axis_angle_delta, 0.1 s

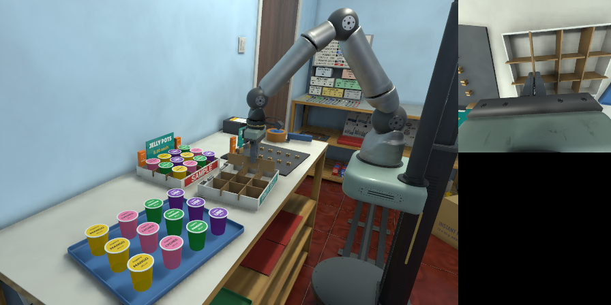R 449 265 857, 0 0 -100, -9 100 0, 2. Base. Camera 57 1209 1262, 44 -83 -35, -88 -48 4

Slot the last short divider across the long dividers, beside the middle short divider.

position: 0.0 0.0 -0.4; rotation: 0.01 1.00 0.00 1.8; gripper: 0.0
